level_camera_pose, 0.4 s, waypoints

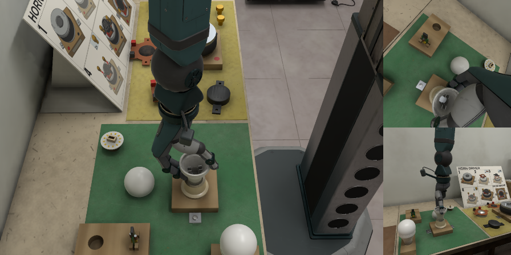R 9 647 436, 59 80 -12, -78 60 16, 50, tips 14 13 124, 22 79 125, 3 77 126. Camera 736, 0 77 64, 100 0 0
R502662359559580488422560516050t500500500i500500500m500500500

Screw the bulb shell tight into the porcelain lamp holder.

R502662358530580448460560569035t504514498i500491499m501494499
